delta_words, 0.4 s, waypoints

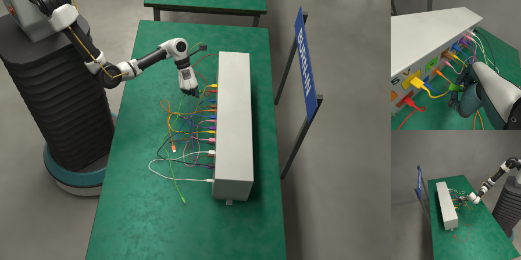R 45 1234 1062, 28 96 5, 17 0 -99, 4, tips 18 33 107, 18 58 109, 6 45 63, -10 43 56, -22 42 51. Base. Camera 1344, 3 82 57, 100 -3 0

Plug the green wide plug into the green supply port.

R right 14 down 10 near 15 cw 13 close 4t500507496i502489494m500500500r499500500l500500500 B500500500
